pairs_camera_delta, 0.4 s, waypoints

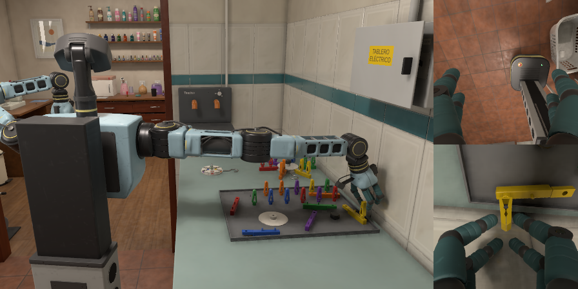R 505 190 1126, 39 85 35, -21 -28 93, 18, tips 18 -17 130, 19 17 130, -19 12 129, -19 -12 129. L -640 -48 1441, 0 96 28, 100 2 -9, 112, tips 19 66 131, 19 -66 131, -19 -66 131, -19 66 131. Base. Camera 582, -1 -96 -28

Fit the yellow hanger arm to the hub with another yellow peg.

R: position x=-13 y=-41 z=+8 rotation rx=-0.9 ry=-6.5 rz=-1.6 grip=+7 thumb thumb_x=+0 thumb_y=-4 thumb_z=+0 index index_x=+0 index_y=+4 index_z=+0 middle middle_x=+0 middle_y=+8 middle_z=+2 ring ring_x=+0 ring_y=-8 ring_z=+2 | L: position x=-2 y=+1 z=-1 rotation rx=+0.1 ry=+0.1 rz=-0.2 | base forward=+0 left=+0 turn_left=+0.0
